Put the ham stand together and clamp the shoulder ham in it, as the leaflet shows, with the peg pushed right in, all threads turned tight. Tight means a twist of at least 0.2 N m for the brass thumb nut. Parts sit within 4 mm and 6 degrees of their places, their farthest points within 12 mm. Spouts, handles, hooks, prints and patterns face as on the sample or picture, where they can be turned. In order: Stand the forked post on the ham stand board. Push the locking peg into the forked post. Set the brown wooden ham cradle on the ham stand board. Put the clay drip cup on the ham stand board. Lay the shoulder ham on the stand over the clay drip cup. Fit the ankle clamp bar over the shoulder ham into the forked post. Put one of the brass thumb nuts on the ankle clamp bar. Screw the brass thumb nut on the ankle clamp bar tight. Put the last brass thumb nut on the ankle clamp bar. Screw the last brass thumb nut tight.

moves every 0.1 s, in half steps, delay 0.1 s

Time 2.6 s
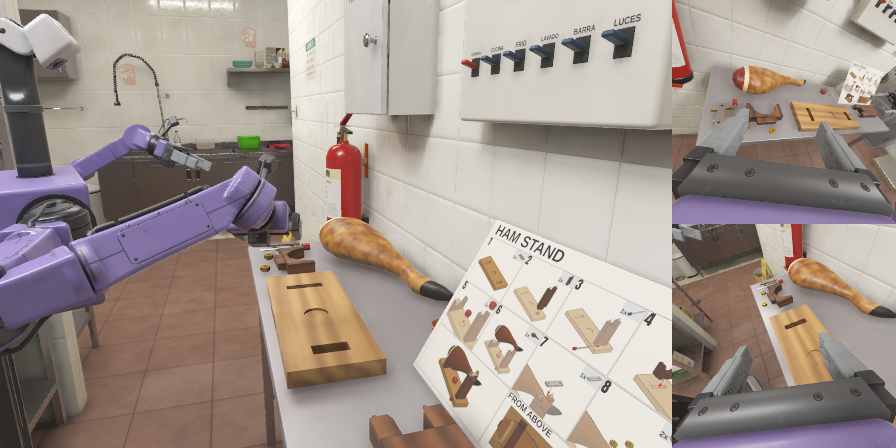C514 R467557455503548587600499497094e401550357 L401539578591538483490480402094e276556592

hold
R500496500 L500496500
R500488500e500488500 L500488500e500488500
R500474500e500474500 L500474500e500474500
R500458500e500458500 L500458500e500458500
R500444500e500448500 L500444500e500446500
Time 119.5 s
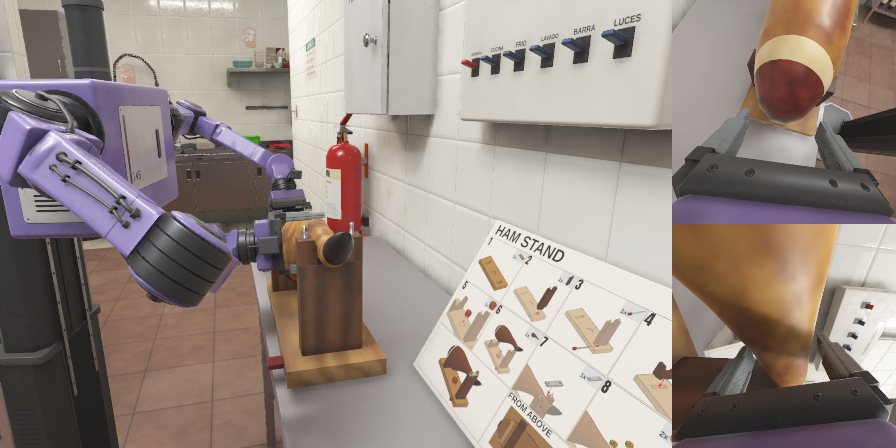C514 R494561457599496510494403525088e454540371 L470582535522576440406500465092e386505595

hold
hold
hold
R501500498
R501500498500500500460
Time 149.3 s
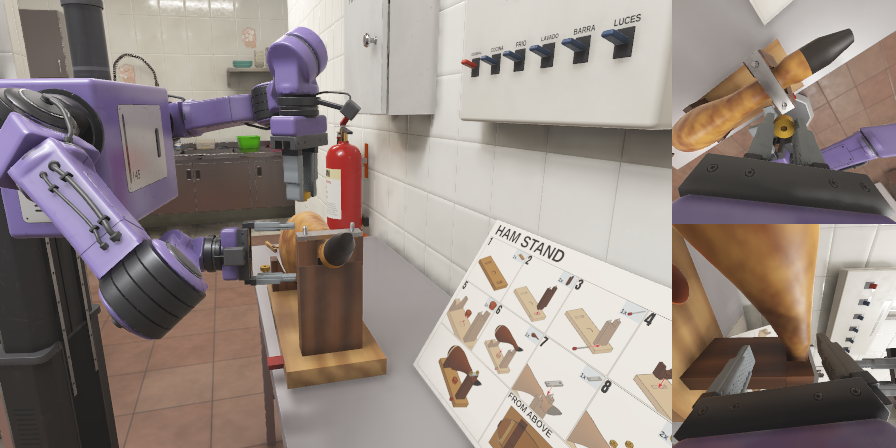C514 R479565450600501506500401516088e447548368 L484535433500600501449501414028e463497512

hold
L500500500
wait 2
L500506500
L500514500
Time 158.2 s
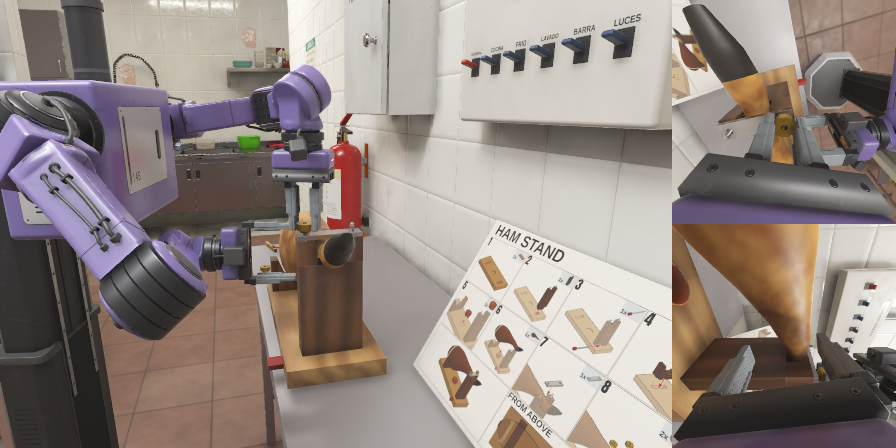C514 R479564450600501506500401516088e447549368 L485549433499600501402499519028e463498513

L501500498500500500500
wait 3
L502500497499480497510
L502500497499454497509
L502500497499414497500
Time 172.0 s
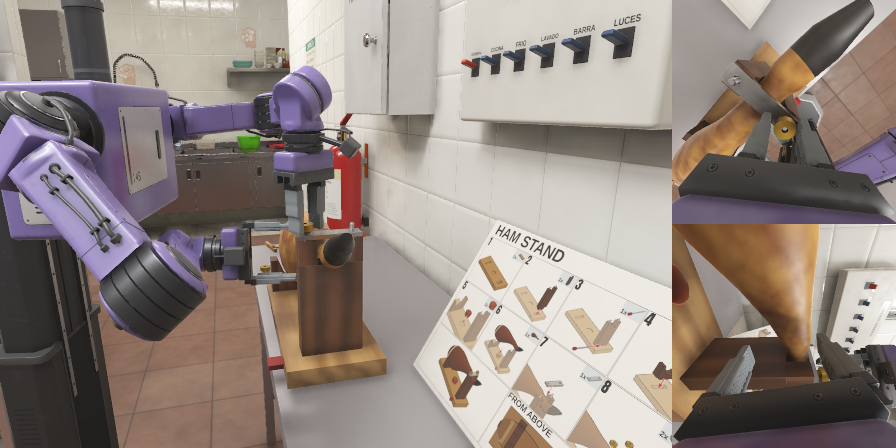C514 R479565450600501506500401516088e447549368 L486549433500600500434500425037e464502514

L500500500500350500500
L500500500500354500500
L498500499500380500500
L500500500500408500500
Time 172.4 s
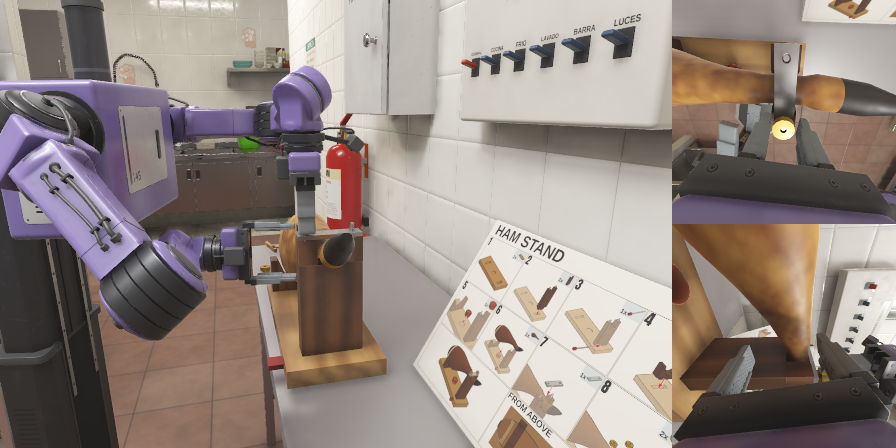C514 R479565450600501506500401516088e447548368 L486549433500600500509500400037e464507513

L499500502500432500500
L500500500500444500500
L500500500500450500500
L500500500500450500500
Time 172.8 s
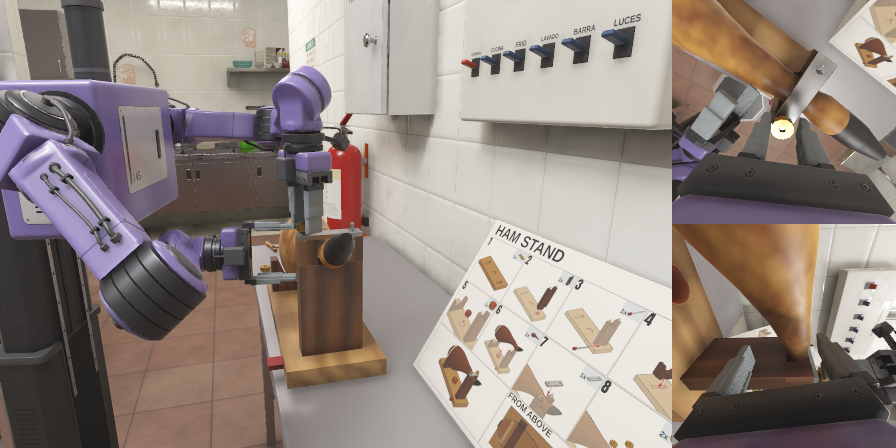C514 R479565450600501506500401516088e447549368 L486549433500600500560500420037e464510513

L500500500500450500500
L500500500500450500500
L500500500500452500500
L500500500500452500500
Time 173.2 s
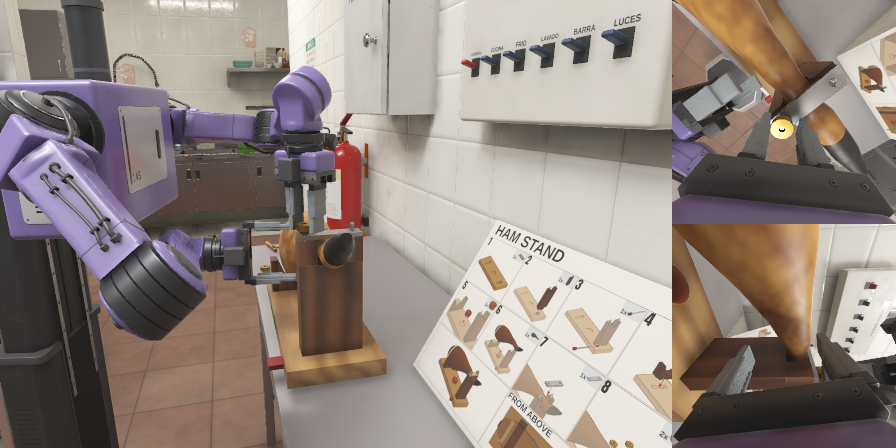C514 R479565450600501506500401516088e447549368 L486549433500600500580500440037e464512512

L500500500500450500500
L497500501500446500500
L500500500500420500500
L498500499500394500500
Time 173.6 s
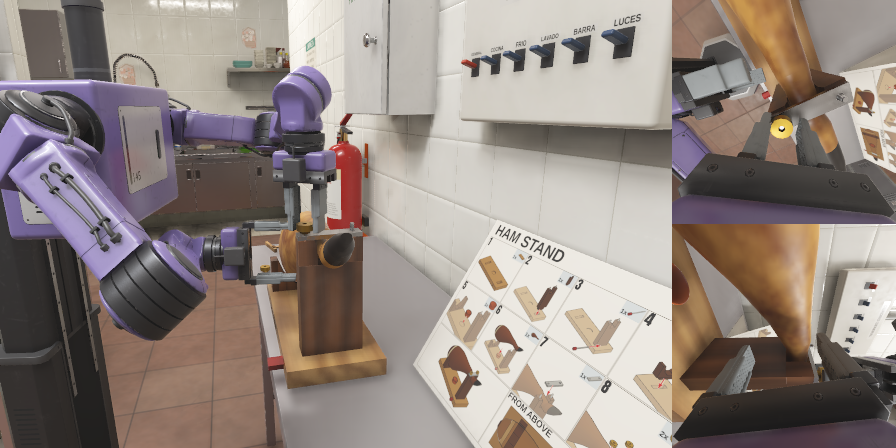C514 R479565450600501506500401516088e447549368 L486549433500600500593500464037e463513512

L500500500500390500500e495530490
L500500500500408500500
L499500502500460500500
L499500502500514500484
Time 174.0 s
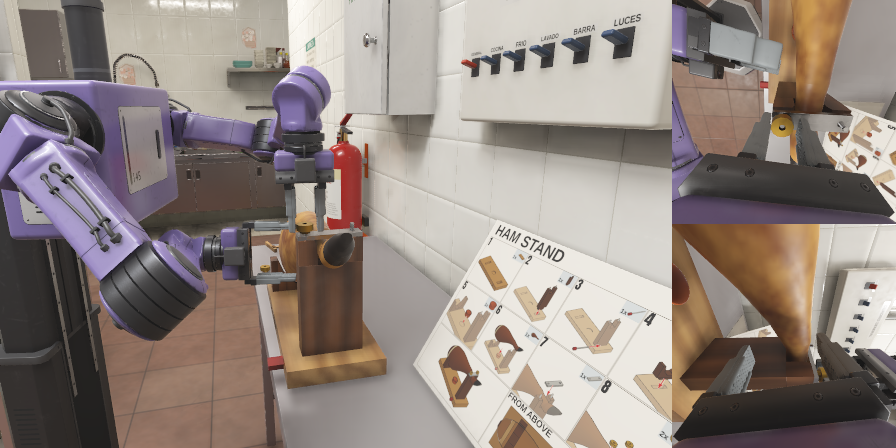C514 R479565450600501506500401516088e447549368 L486549433500600500599500517037e463517510

L500500500500572500500
L500500500500612500500
L504500500500638500500
L504500500501644498500
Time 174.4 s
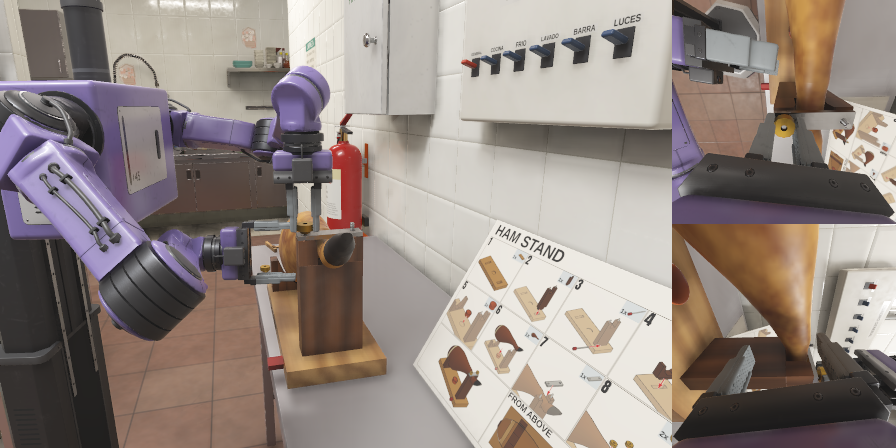C514 R479564450600501506500401516088e447549368 L485549433500600500600500496027e463516511

L504500500501622498491
L504500500499592497500
L504500500499568497500
L504500500499556497500
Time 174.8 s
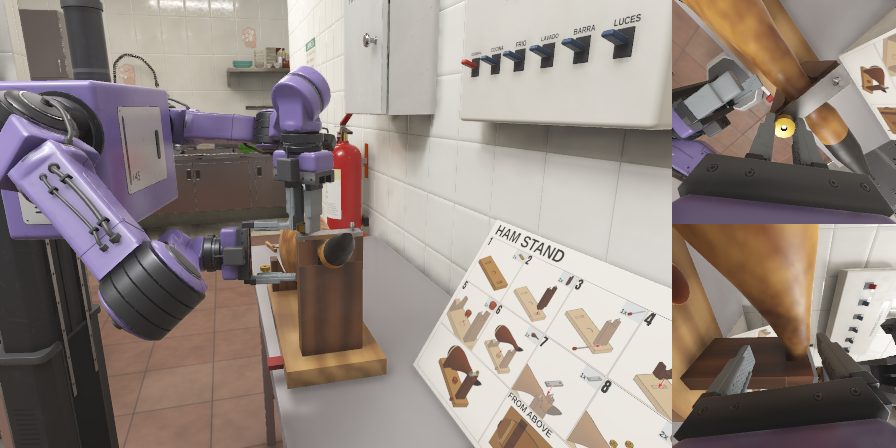C514 R479564450600501506500401516088e447549368 L485549433500600500575500434027e464511512

L504500500499554497500
L504500500499552497500
L504500500499552497500
L504500500499550497500
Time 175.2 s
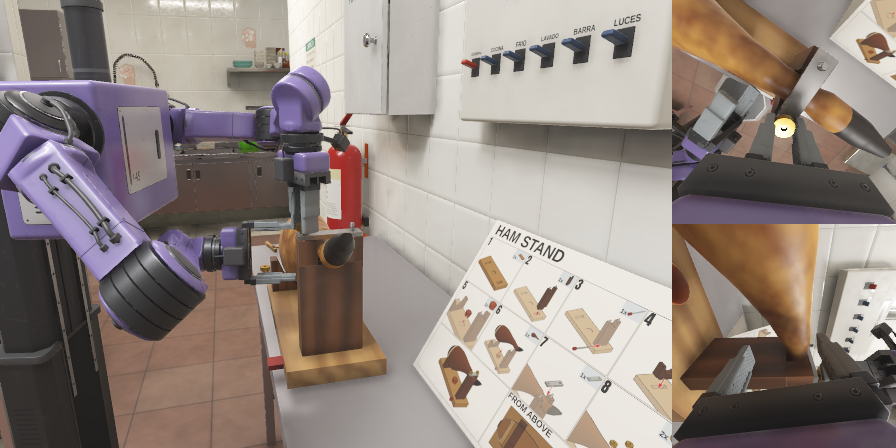C514 R479564450600501506500401516088e447549368 L485549433500600500552500414027e464509513

L504500500499552497500
L504500500499552497500
L504500500499552497500
L504500500499556497500
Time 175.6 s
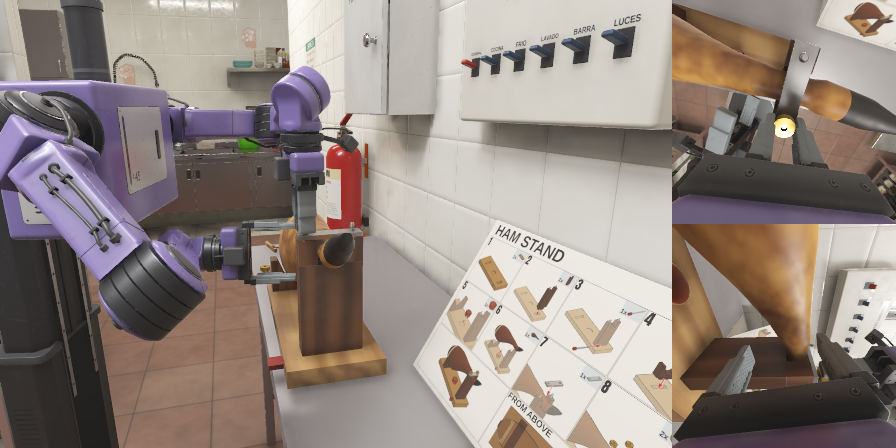C514 R479564450600501506500401516088e447549368 L485549433500600500527500404027e464507513

L504500500499580497500
L504500500499610497500e501482503
L506500499501636498500
L506500499501648498500
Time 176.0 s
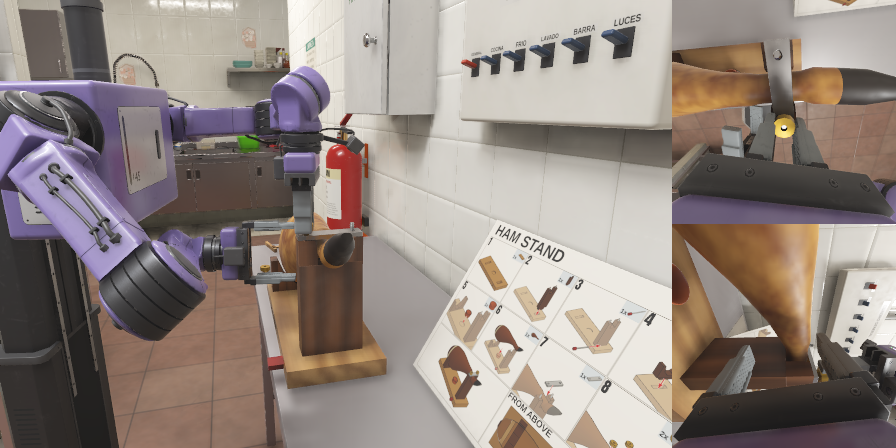C514 R479564450600501506500401516088e447549368 L485549433500600500488500401027e464505513

L506500499501652498500
L506500499499652497500
L506500499499652497500
L506500499499648497500
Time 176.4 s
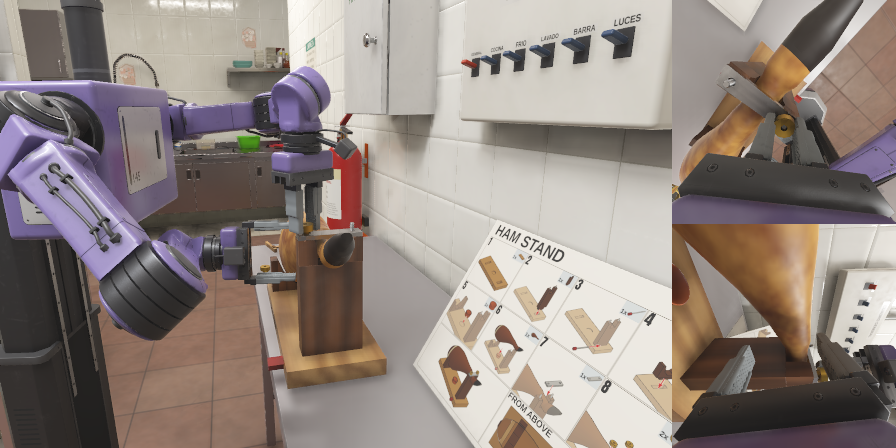C514 R479564450600501506500401516088e447549368 L485550433500600500421500439027e464501514

L506500499499630497500
L506500499499600497500
L506500499499544497500
L506500499499488497510e502510501
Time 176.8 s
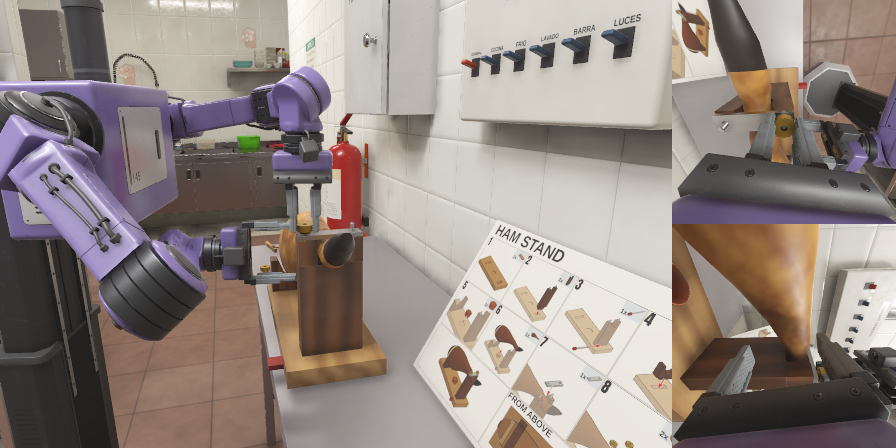C514 R479564450600501506500401516088e447549368 L485550433499600500400499507027e463497514

L506500499499430497500
L501500498498390499500
L499500502498364499500
L497498501498354499500
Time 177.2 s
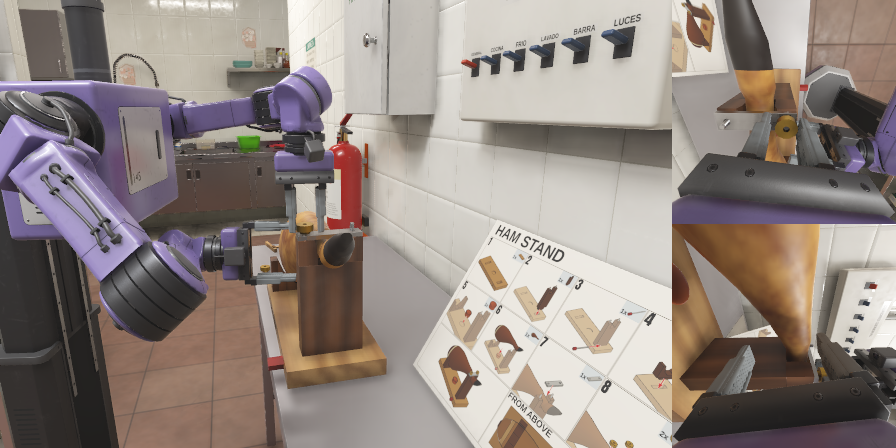C514 R479565450600501506500401516088e447549368 L486550433500600500401500486037e464499514

L499500502500350500500
L500500500500350500500
L500500500500348500500
L500500500500348500500
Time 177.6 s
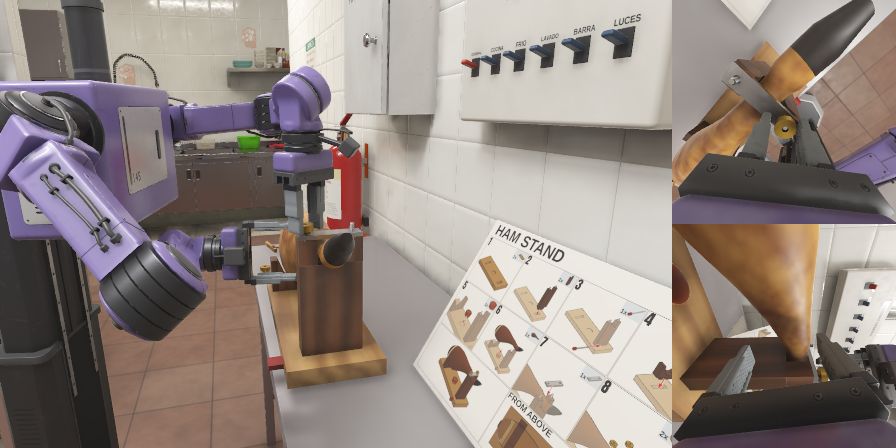C514 R479565450600501506500401516088e447549368 L486549433500600500441500419037e464502514

L500500500500348500500
Re500500500 L500500500500354500500e500536493
L500500500500380500500
L500500500500410500500
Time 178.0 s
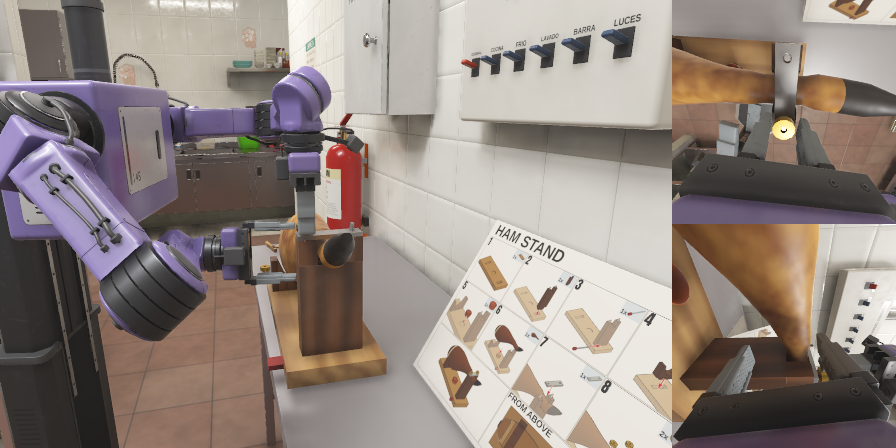C514 R479565450600501506500401516088e447549368 L486549433500600500519500402037e464507513

L500500500500434500500
L500500500500446500500
L498500499500448500500
L500500500500450500500
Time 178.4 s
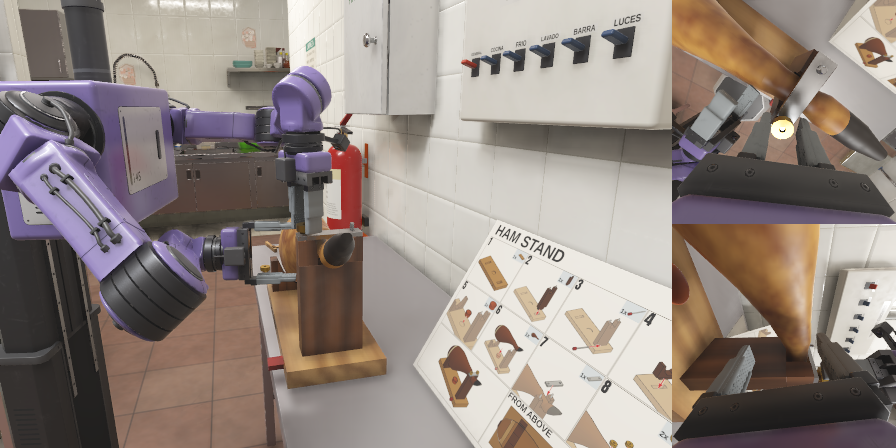C514 R479565450600501506500401516088e447549368 L486549433500600500560500420037e464510512

L500500500500450500500
L500500500500450500500
L500500500500450500500
L500500500500452500500
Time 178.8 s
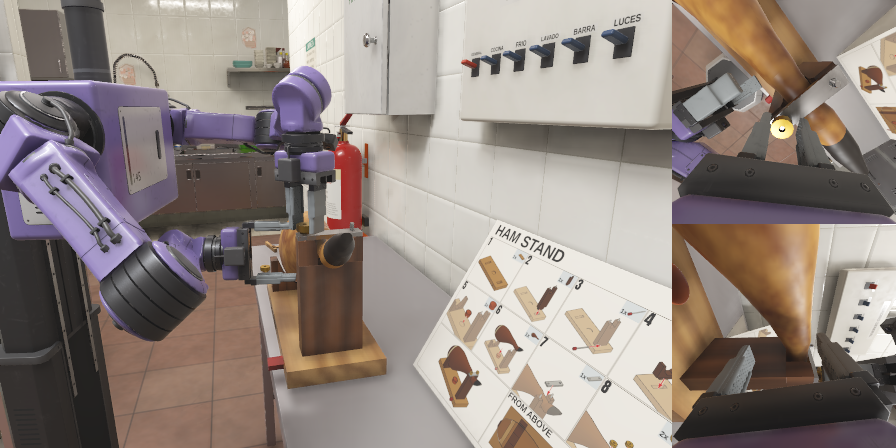C514 R479565450600501506500401516088e447549368 L486549433500600500580500439037e464512512

L499500502500452500500
L500500500500446500500
L498500499498420499500
L498500499500394500500
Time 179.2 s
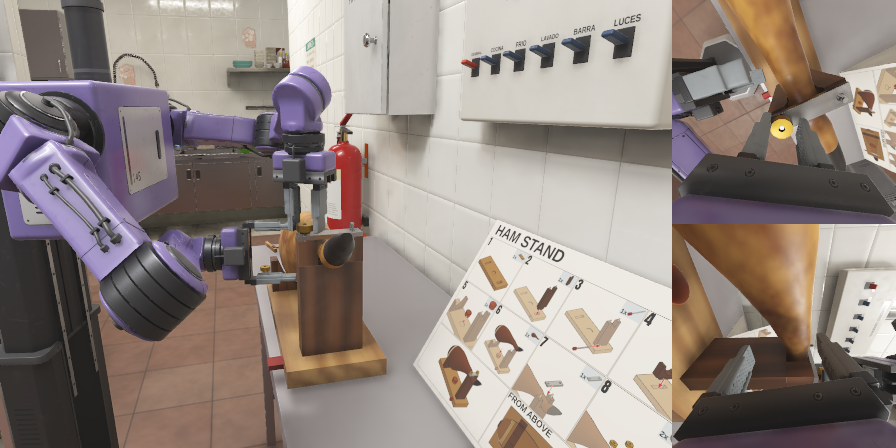C514 R479565450600501506500401516088e447549368 L486549433500600500593500463037e463514512

L498500499500390500500
L500500500500408500500
L500500500500460500500
L502500501500514500484
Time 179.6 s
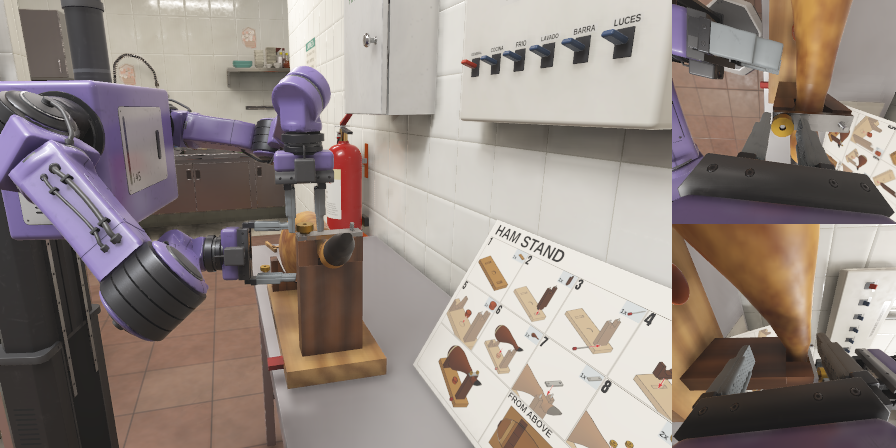C514 R479565450600501506500401516088e447549368 L486550433500600500599500517037e463517510

L499500502500572500500
L503500502500612500500
L503500502500638500500
L503500502501644498500
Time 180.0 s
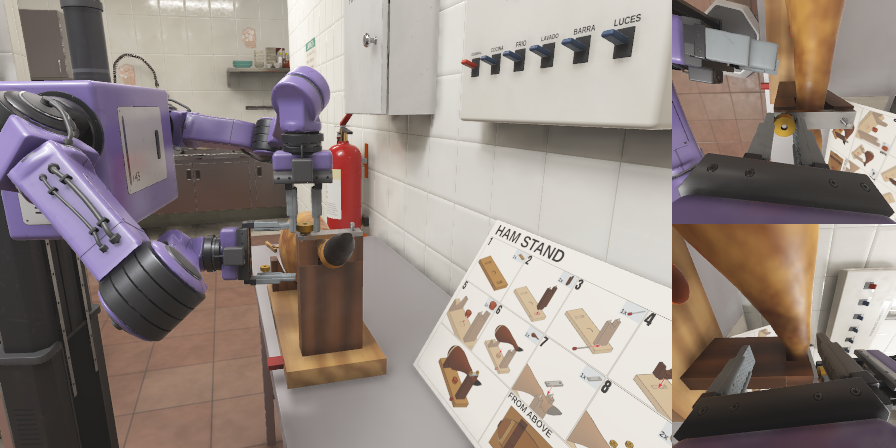C514 R479564450600501506500401516088e447549368 L485549433500600500600500496029e463516511

L503500502501622498490
L503500502501592498500
L506500501501568498500
L506500501501558498500
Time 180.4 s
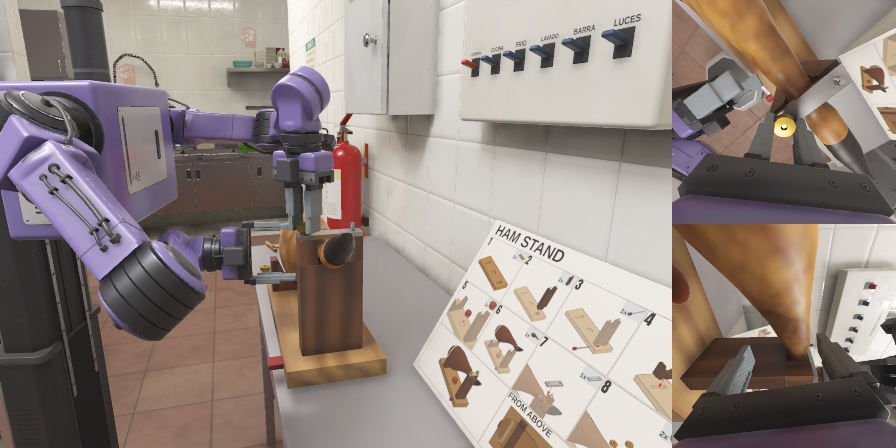C514 R479564450600501506500401516088e447549368 L485550433500600500575500434029e464511512

L506500501501554498500
L506500501501552498500
L506500501501552498500
L506500501501552498500
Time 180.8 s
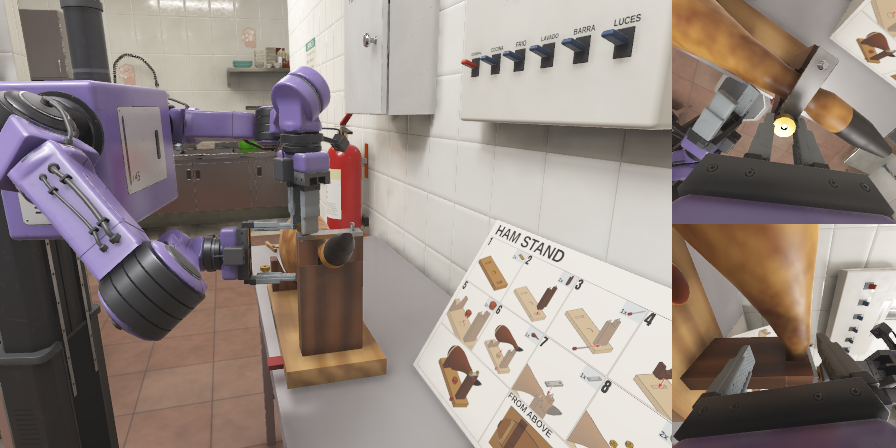C514 R479564450600501506500401516088e447549368 L485550433500600500552500415029e464509513

L506500501501552498500
L507500500499550497500
L507500500499552497500
L507500500499556497500
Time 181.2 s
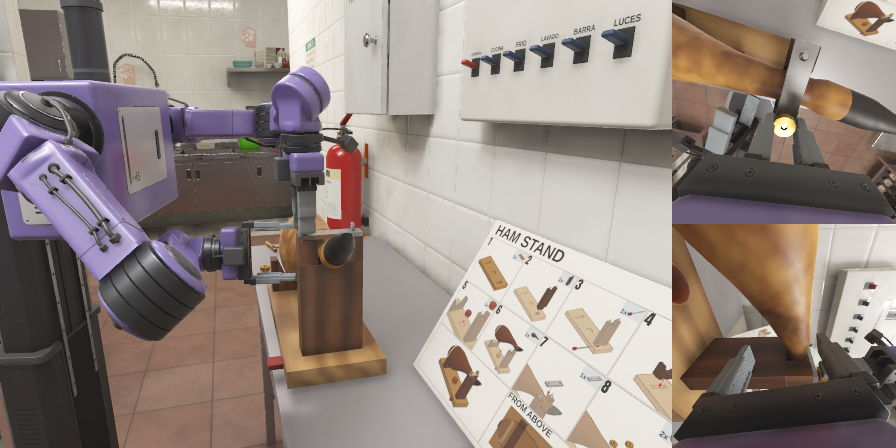C514 R479564450600501506500401516088e447549368 L485550433499600500527500404029e464507513

L507500500499582497500
L507500500499612497500e500480504
L507500500499636497500
L507500500499648497500
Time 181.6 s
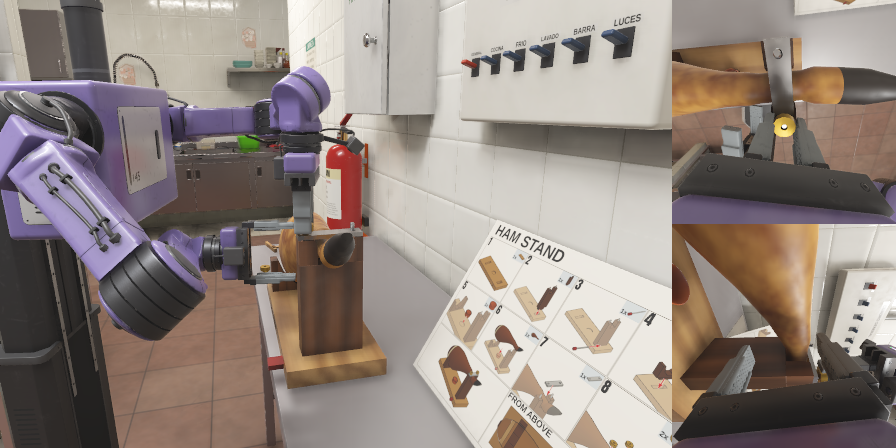C514 R479564450600501506500401516088e447549368 L485550433499600500496500400029e464505513

L507500497499650497500
L507500497499652497500
L507500497499652497500
L507500497499650497500
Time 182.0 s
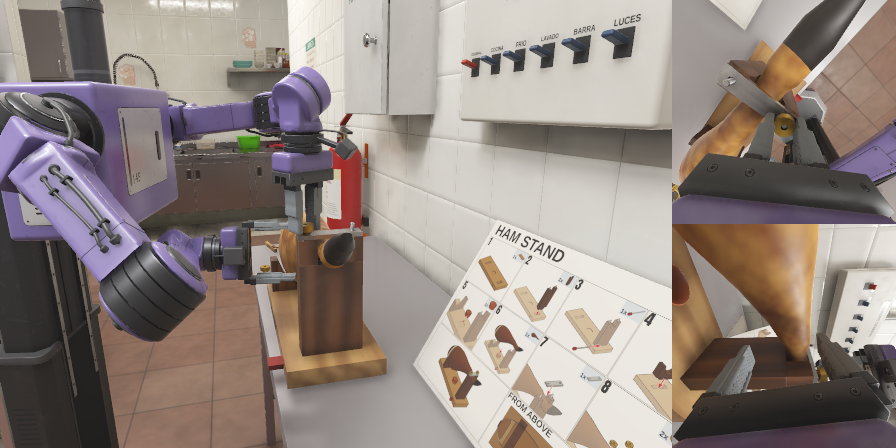C514 R479564450600501506500401516088e447549368 L485550433499600500421500439029e464500514

L505500496499632497500
L505500496498606499500
L505500496498568499500
hold
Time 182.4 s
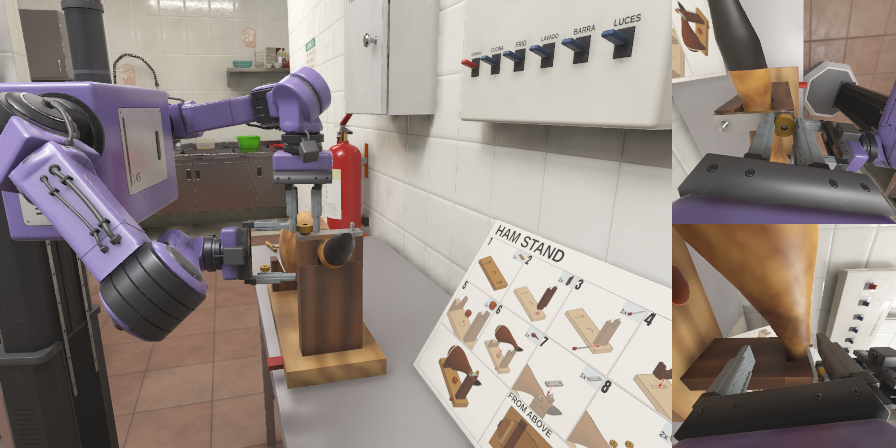C514 R479564450600501506500401516088e447549368 L485550433499600501400499501029e463496514

hold
hold
hold
hold
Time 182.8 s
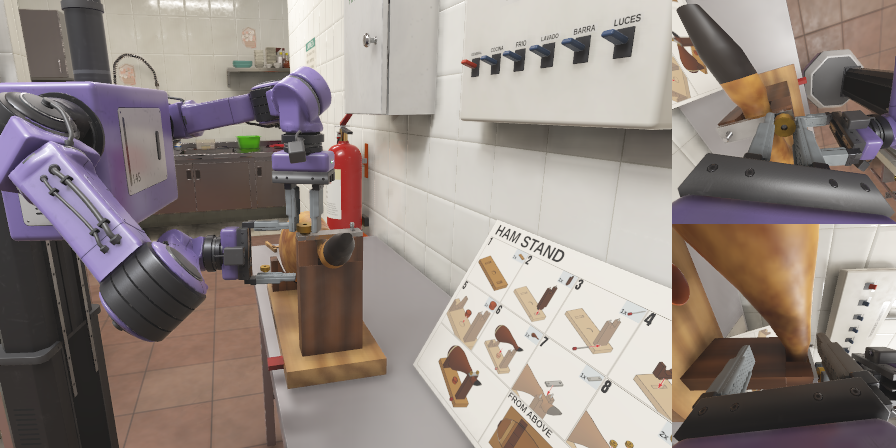C514 R479564450600501506500401516088e447549368 L485550433500600501402499522029e463496513

L501500498500500500500
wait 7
L502500497498480499510
L504500498497454498508
L502500497498414499500
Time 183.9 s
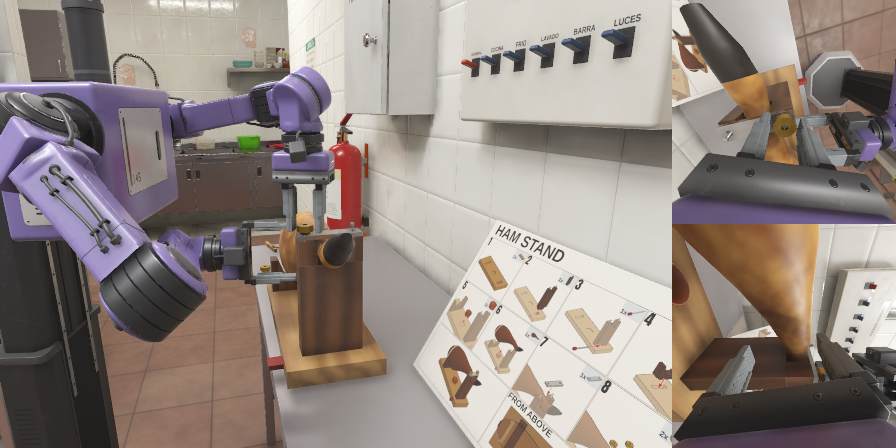C514 R479565450600501506500401516088e447549368 L485550433500600501402500518039e463496514

L501500498498384499500
L500500500500362500500
L500500500500354500500
L500500500500350500500
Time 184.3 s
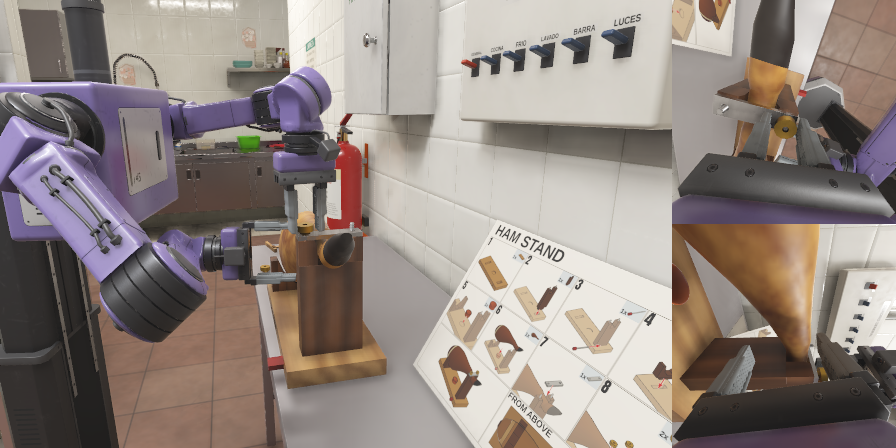C514 R479565450600501506500401516088e447549368 L486550433500600500409500458037e463498514

L500500500500350500500
L500500500500348500500e502530501
L500500500500350500500
L499500502500350500500
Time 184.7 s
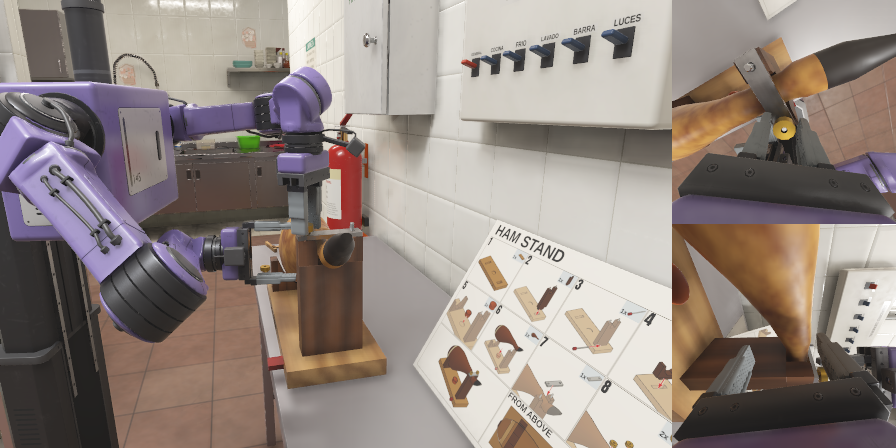C514 R479565450600501506500401516088e447549368 L486550433500600500469500405037e464502514

L500500500500354500500
L500500500500378500500
L500500500500408500500
L500500500500434500500
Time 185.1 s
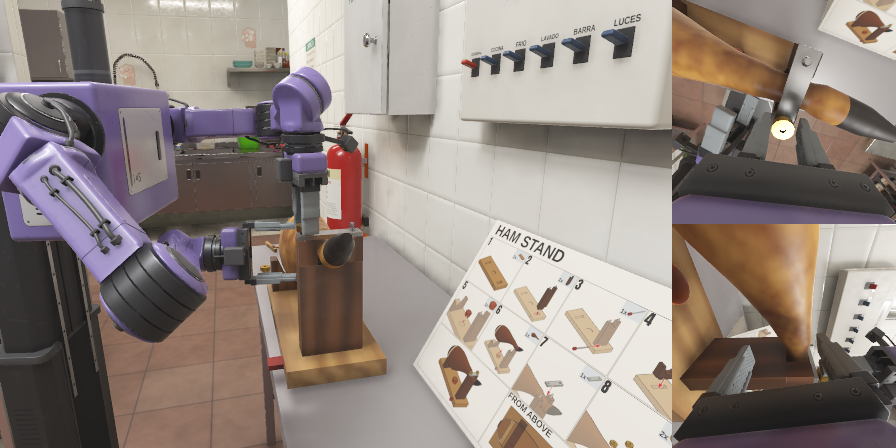C514 R479565450600501506500401516088e447549368 L486550433500600500542500409037e464506513

L500500500500446500500
L499500502500450500500
L500500500500450500500e498520499
L500500500500450500500
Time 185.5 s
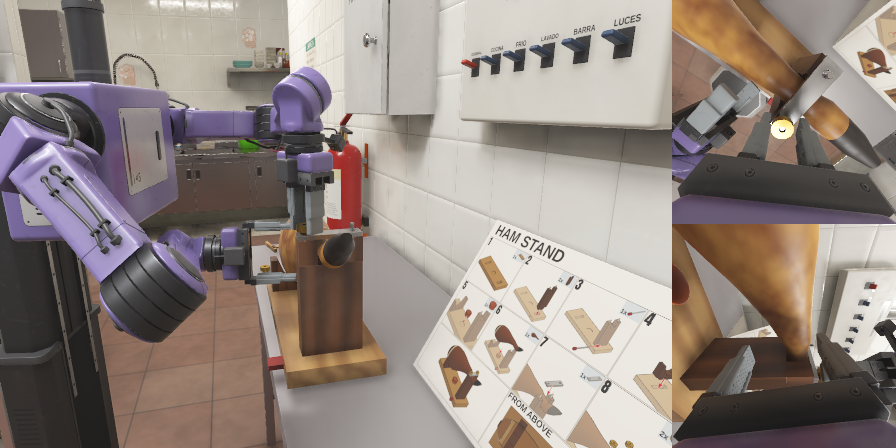C514 R479565450600501506500401516088e447549368 L486550433500600500568500427037e464508513

L500500500500450500500
L500500500500450500500
L499500502500450500500
L500500500500450500500
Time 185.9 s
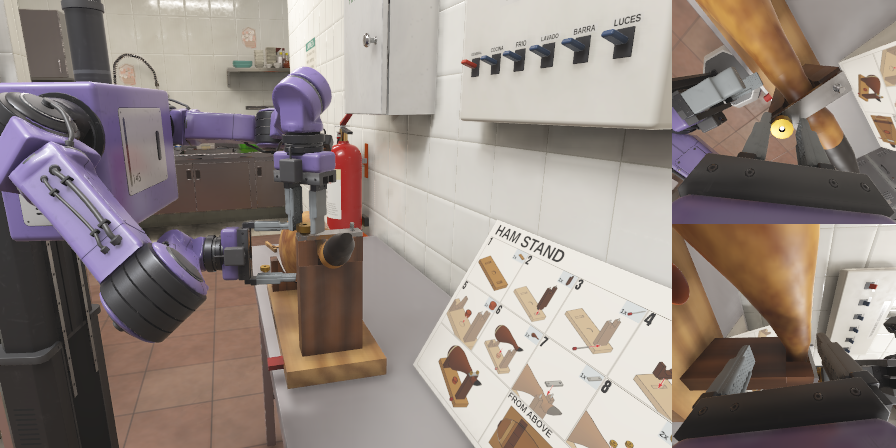C514 R479565450600501506500401516088e447549368 L486550433500600500585500448037e464511512

L500500500500446500500
L500500500500420500500
L500500500500396500500
L498500499500390500500
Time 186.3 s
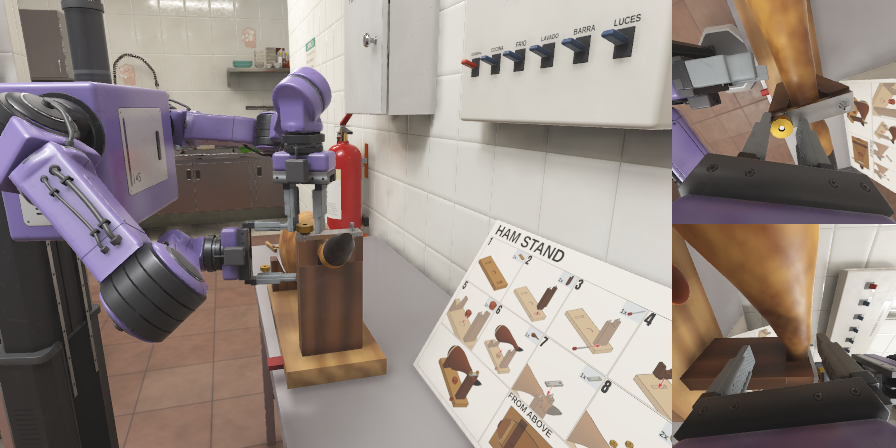C514 R479565450600501506500401516088e447549368 L486550433500600500598500480037e464513512

L498500499500408500500
L498500499500460500500
L500500500500514500484
L500500500500572500500
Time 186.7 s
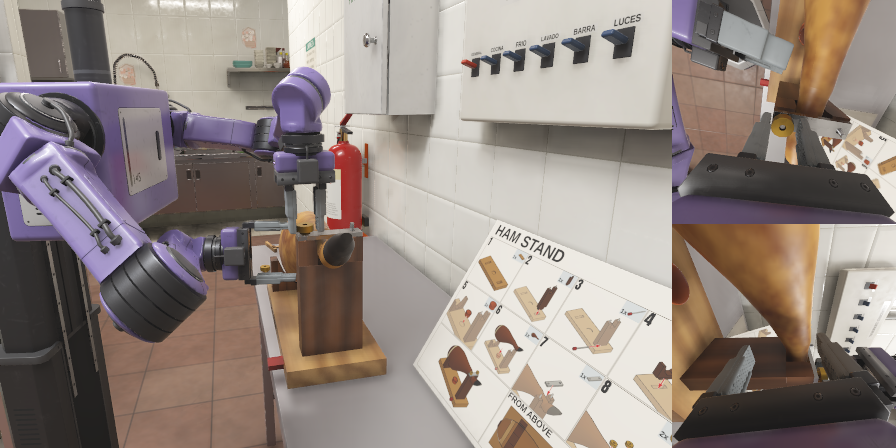C514 R479565450600501506500401516088e447549368 L486550433500600500597500523037e463516511

L503500502500612500500
L503500502501638498500
L503500502501644498491
L503500502501622498500
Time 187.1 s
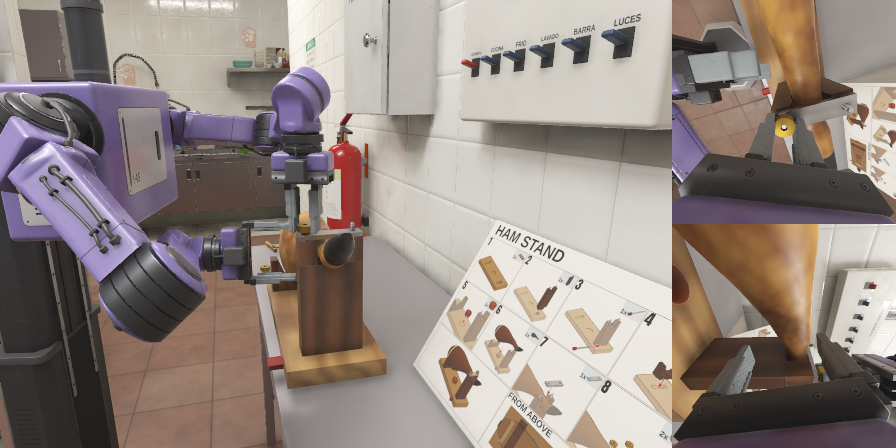C514 R479564450600501506500401516088e447549368 L485550433500600500594500467027e464513512

L503500502501592498500
L506500501499568497500
L506500501499558497500
L506500501499554497500
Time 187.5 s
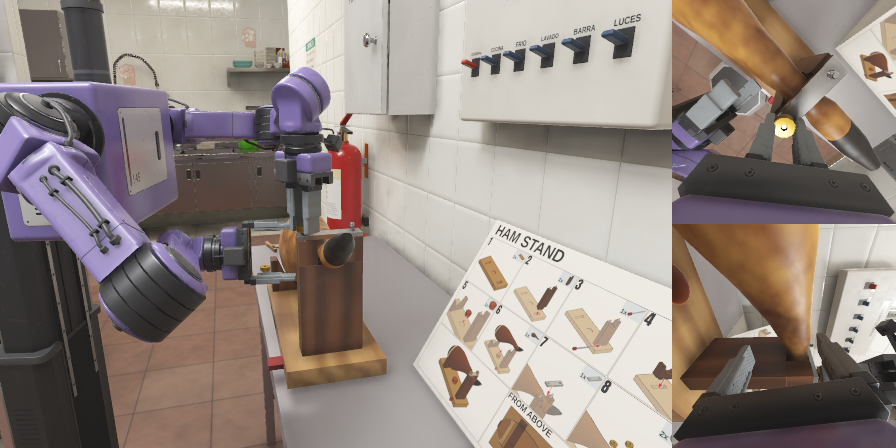C514 R479564450600501506500401516088e447549368 L485550433500600500566500425027e464509513

L506500501499552497500
L506500501499552497500
L506500501499552497500
L506500501499552497500
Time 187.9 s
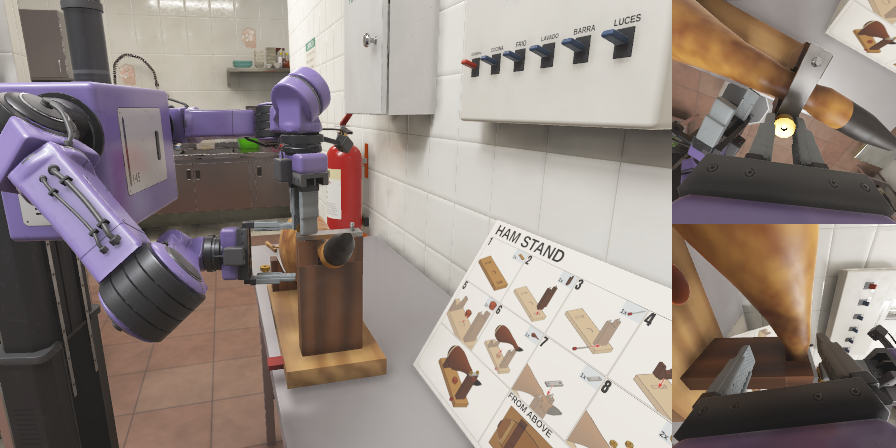C514 R479564450600501506500401516088e447549368 L485550433500600500543500410027e464507513

L506500501499552497500
L506500501499550497500
L506500501499556497500
L506500501499582497500
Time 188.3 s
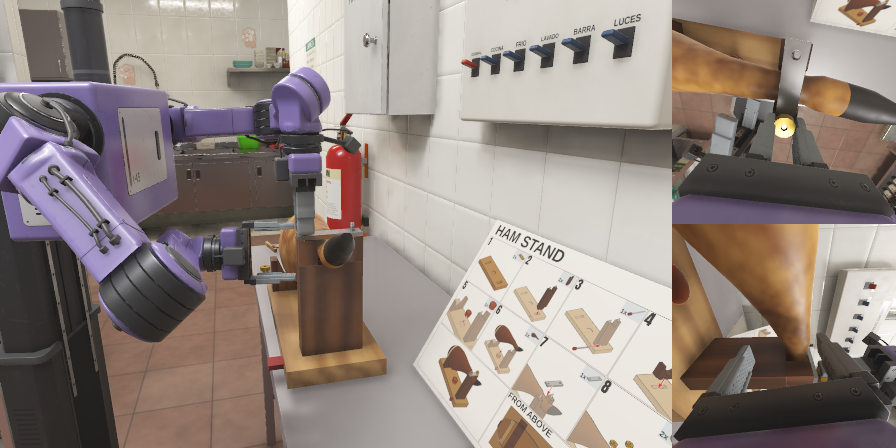C514 R479564450600501506500401516088e447549368 L485550433500600500517500401027e464505513

L507500500499612497500
L507500500499636497500
L506500499499646497500
L506500499499650497500e498476503
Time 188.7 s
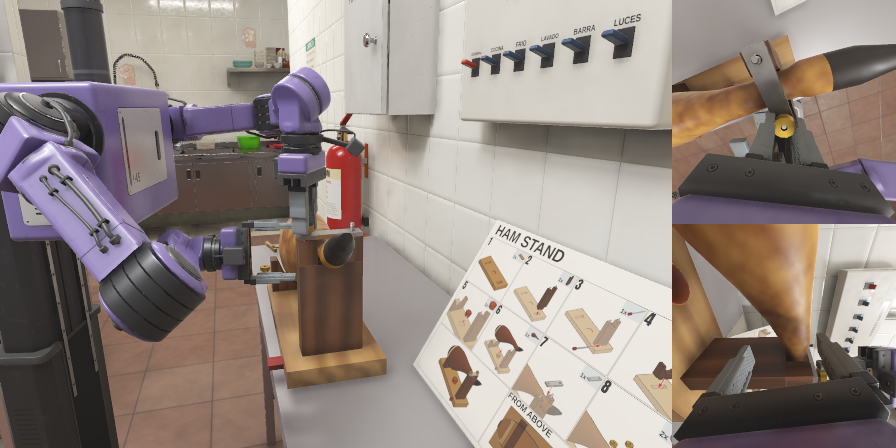C514 R479564450600501506500401516088e447549368 L485550433499600500460500408027e464502514

L506500499499652497500
L506500499499654497500
L506500499499650497500
L506500499499630497500
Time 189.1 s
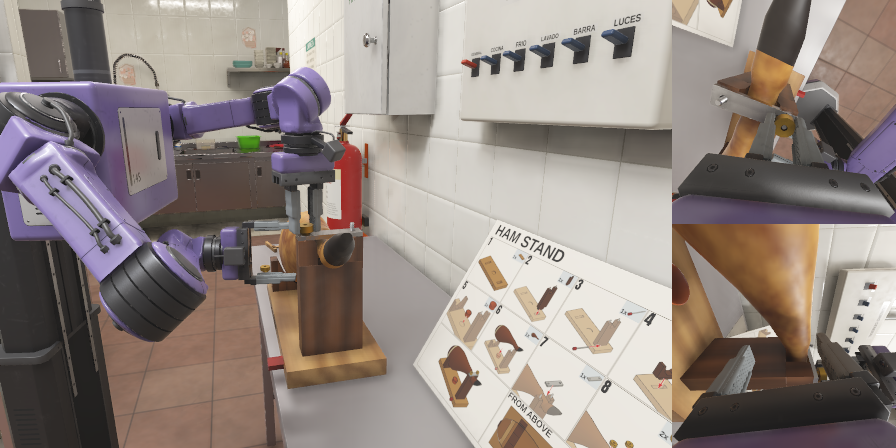C514 R479564450600501506500401516088e447549368 L485550433499600500406500466027e463498514

L506500499499600497500
L506500499499544497500
L504500498499488497510
L504500498499432497500
